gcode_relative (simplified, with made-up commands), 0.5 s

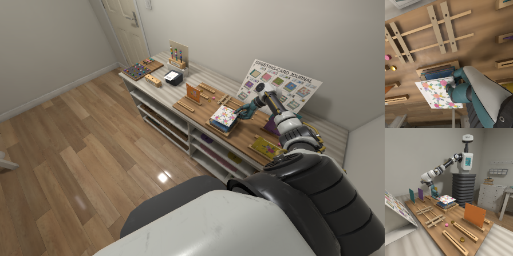R 435 -506 124, 45 80 -38, -18 -34 -92, 0, tips 19 57 116, 24 70 127, 7 69 126, -10 40 66, -22 39 60. Base. Head -25 55. Camera 57 -38 733, 52 -24 -82, -42 -91 0

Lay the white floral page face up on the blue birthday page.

G91 G1 X-1.1 Y1.0 Z-1.8 A1.6 B0.2 C-1.2 S0.0
